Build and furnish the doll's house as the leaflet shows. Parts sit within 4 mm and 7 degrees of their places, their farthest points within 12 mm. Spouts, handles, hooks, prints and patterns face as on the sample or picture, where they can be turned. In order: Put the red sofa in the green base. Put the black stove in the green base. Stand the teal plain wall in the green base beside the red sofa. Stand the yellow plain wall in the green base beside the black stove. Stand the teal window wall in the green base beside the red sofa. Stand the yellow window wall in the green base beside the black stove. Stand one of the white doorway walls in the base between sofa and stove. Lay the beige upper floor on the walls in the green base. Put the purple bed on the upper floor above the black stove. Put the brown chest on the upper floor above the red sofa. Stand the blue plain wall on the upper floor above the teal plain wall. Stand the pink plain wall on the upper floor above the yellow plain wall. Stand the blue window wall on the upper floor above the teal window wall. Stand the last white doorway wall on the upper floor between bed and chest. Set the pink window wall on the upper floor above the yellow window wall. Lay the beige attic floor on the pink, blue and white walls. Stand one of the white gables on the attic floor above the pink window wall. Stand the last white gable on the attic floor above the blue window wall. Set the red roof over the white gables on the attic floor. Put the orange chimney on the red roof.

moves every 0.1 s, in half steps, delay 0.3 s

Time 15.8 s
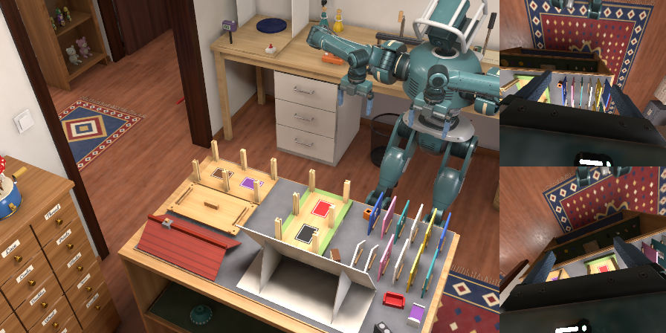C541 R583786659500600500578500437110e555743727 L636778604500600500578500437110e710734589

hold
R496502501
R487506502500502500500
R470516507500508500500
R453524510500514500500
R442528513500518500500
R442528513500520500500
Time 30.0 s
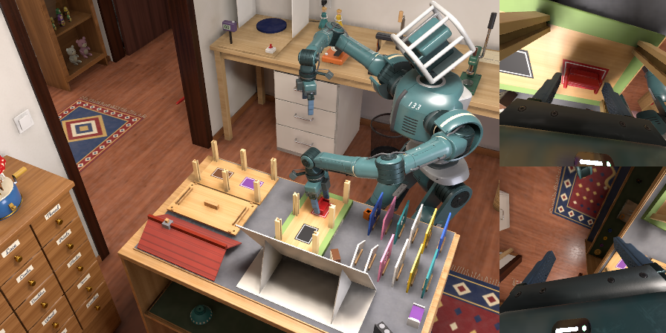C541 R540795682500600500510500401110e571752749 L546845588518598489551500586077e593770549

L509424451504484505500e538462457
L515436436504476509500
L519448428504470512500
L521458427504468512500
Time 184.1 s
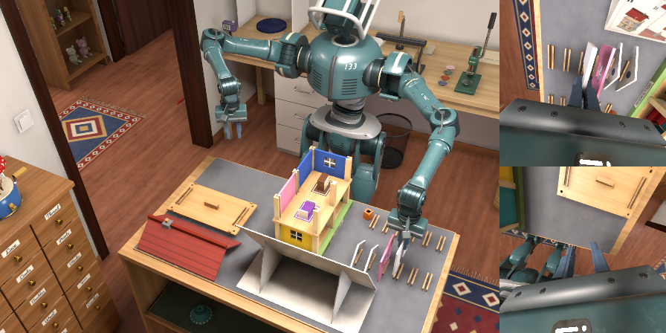C541 R466788626500600500400500500030e449727699 L601820514501600499416502555005e640750577

L480422520503538500500e503468508
L472428526502538499500e499472506
L465432531500536500500e499472506
L459442538500536500500e496472505
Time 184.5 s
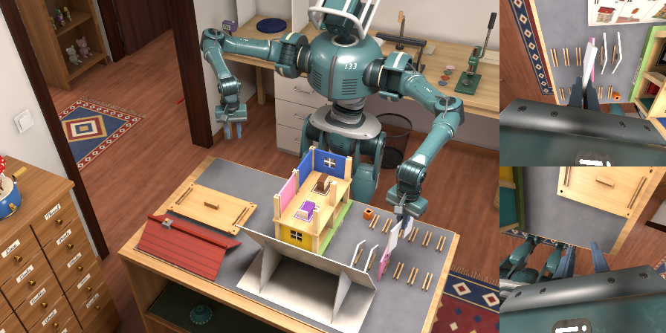C541 R466788627500600500400500500030e449727699 L598800517501600499433501574005e642740579

L452452543500538500500
L447464547500538500500
L444474552500536500500
L442480553502536499500
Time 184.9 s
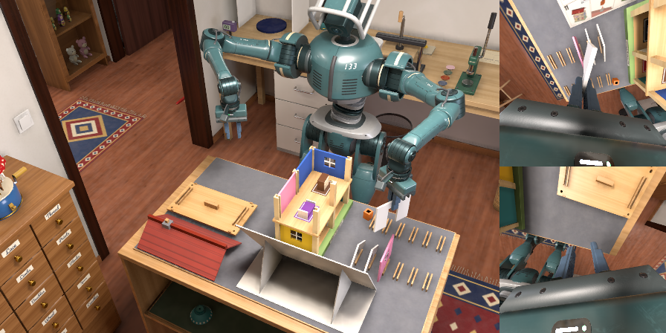C541 R466788627500600500400500500030e449727699 L590786525501600499456501590005e642733580

L441480551503536500500
L441480551501538502500
L441480554500538500500
L441480554500536500500e471482501
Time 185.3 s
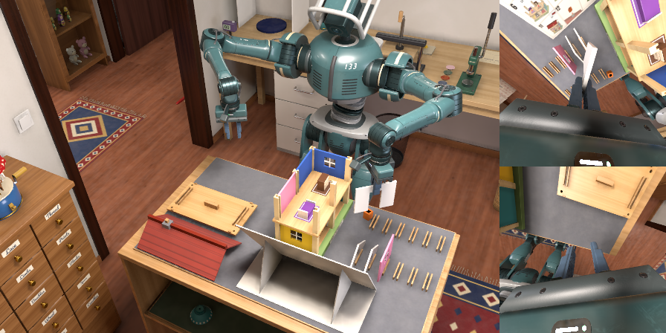C541 R466788626500600500400500500030e449727699 L578780536501600499483501599005e639730580

L441480554501536502500e470480503
L442482553501536502500
L441480554500536500500
L436478558500536500500
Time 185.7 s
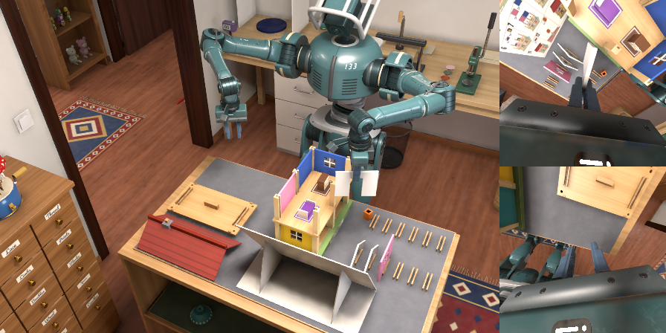C541 R466788626500600500400500500030e449727699 L564776547501600499511501599005e633727580

L429478563500536500500
L429484563500528500500
L433490560500520500500
L449504545501510502500
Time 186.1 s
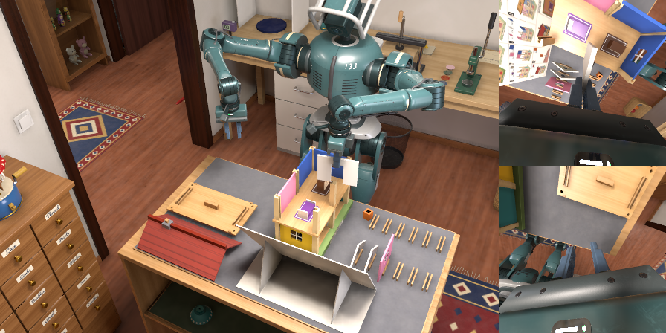C541 R466788626500600500400500500030e449727699 L551772560500600499538500593005e624724580

L465514531501504502500
L482522516
L494522505
L500516500
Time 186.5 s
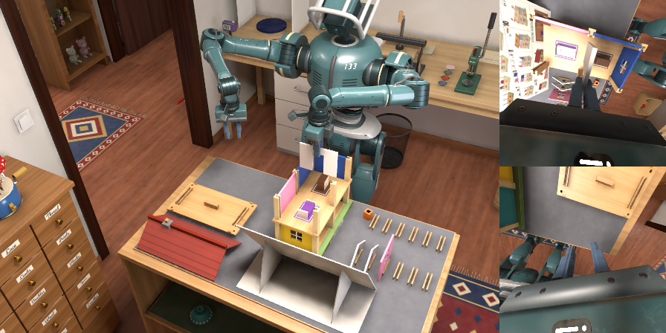C541 R466788627500600500400500500030e449727699 L538771571500600499549500587005e613722582

hold
hold
hold
L500500500
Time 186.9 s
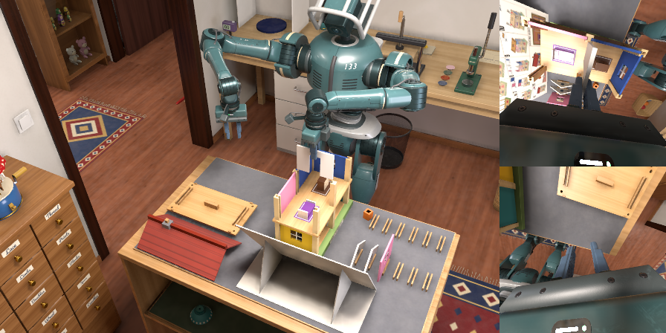C541 R466788626500600500400500500030e449727699 L536775573500600500550500587005e611724581

L500504500
L498508501
L497510500e498498501
L497510500500502500500
L500510500
L500512500
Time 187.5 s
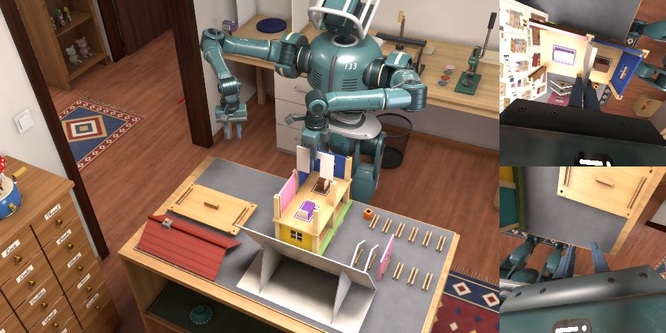C541 R466788626500600500400500500030e449727699 L536776573500600500550500587005e611724581

L502510499
L500506500
hold
hold
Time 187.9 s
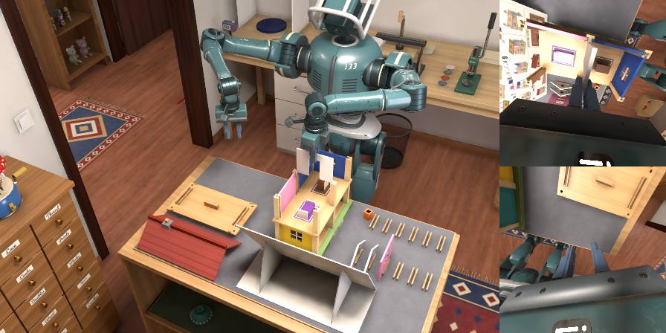C541 R466788626500600500400500500030e449727699 L536778573500600500551500586005e611724581

L500510500
L500524500
L500544497
L499558498
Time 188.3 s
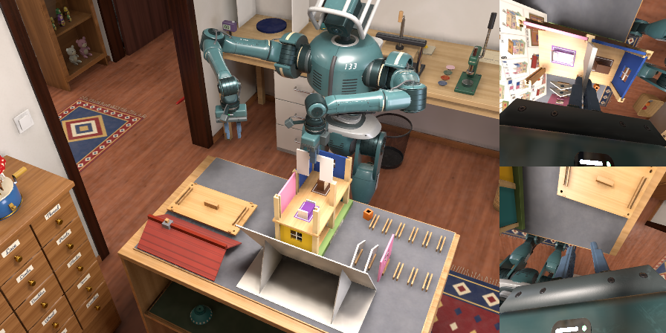C541 R466788627500600500400500500030e449727699 L536779573500600500550500586005e611725581

L499568498
L499570498
L499566498
L499554498
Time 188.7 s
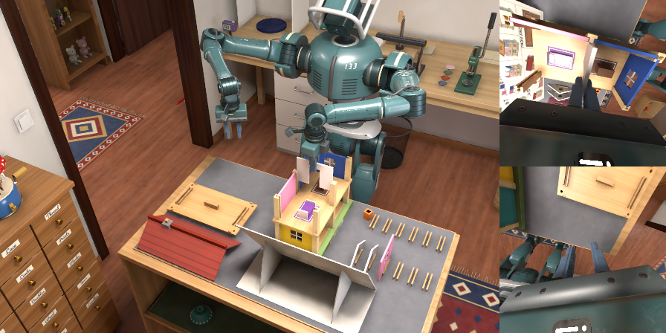C541 R466788627500600500400500500030e449727699 L536789573500600500550500586005e611729579

L499536498
L499520498
L499508498500500500500
hold
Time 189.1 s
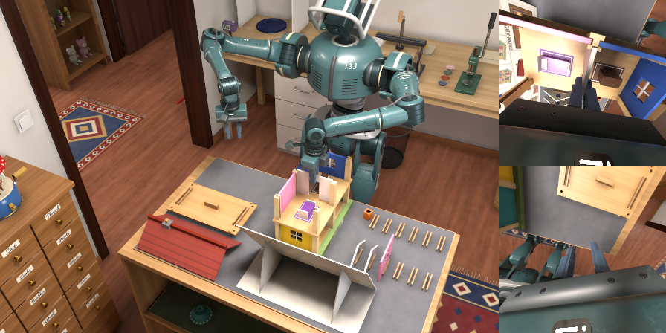C541 R466788627500600500400500500030e449727699 L536802573500600500550500586005e611735578

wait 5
L500500500500500500519
hold
L500500500
hold
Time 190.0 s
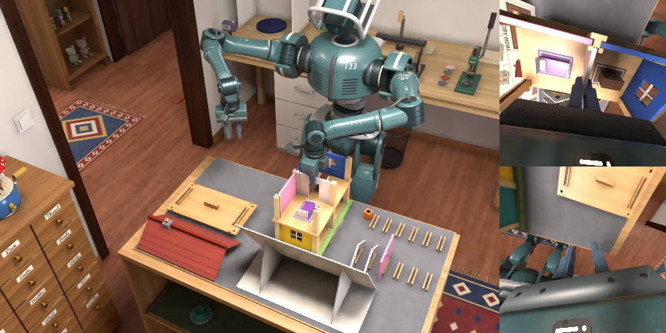C541 R466788627500600500400500500030e449727699 L536804573500600500550500586005e610737578

L500494500
L499484498
L499468498
L500448500
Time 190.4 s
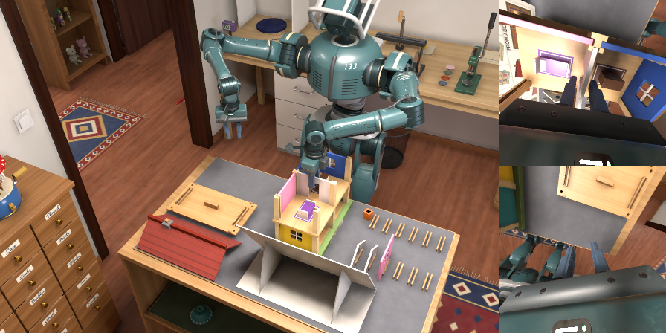C541 R466788626500600500400500500030e449727699 L536804573500600500550500586024e610737578

L504444492
L513458473500496500500
L520480453500488500500
L525502434500478500500
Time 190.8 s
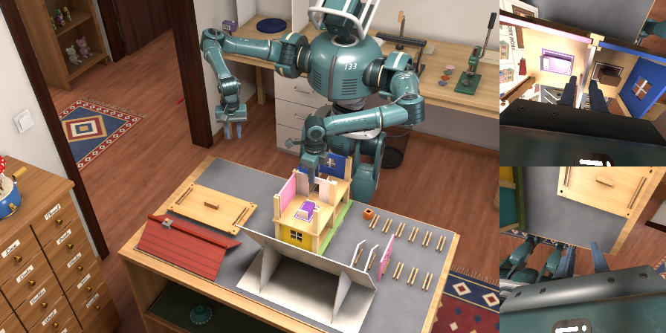C541 R466788626500600500400500500030e449727699 L536797573500600500550500586024e611734578

L528516427500470500500
L524520435500464500500
L521520444500464500500
L523520450500464500500
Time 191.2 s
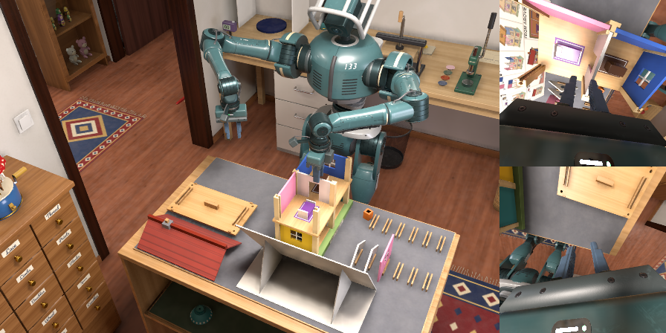C541 R466788627500600500400500500030e449727699 L539792563500600500542501591024e614733578

L524520452498464501500
L525520454497464500500
L528520454499464498500
L531520457500464500500
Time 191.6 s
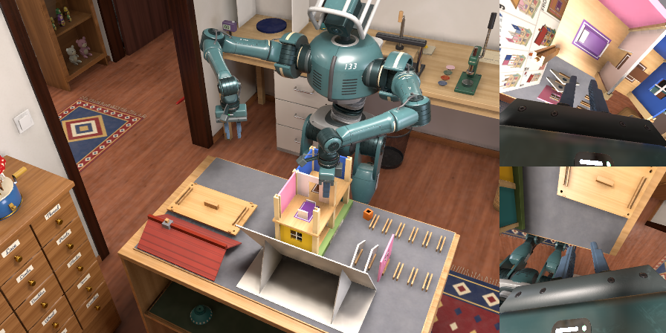C541 R466788627500600500400500500030e449727699 L545796550500600500517500599024e615736577

L535522459500464500500
L537522463500464500500
L539520466500462500500
L542520466498462501500e522502499
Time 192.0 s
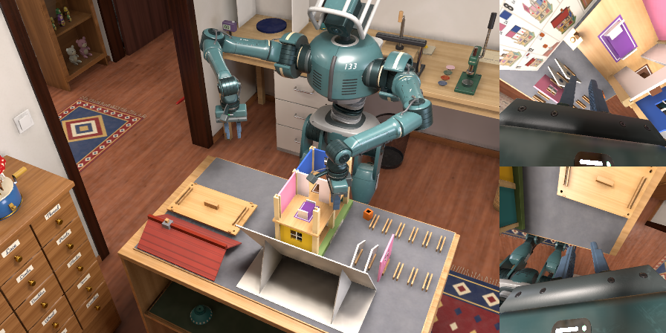C541 R466788626500600500400500500030e449727699 L551801540500600499489501599024e617738577

L545520469498464501500
L547520473500464500500
L548522477502466499500
L549520479500464500500
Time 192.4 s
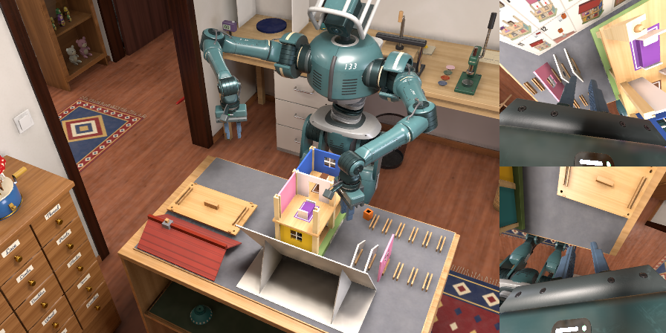C541 R466788626500600500400500500030e449727699 L560806533500600499462501592024e621740576

L548520481500464500500
L551522482500464500500
L556524481499464498500
L562532479499464498500
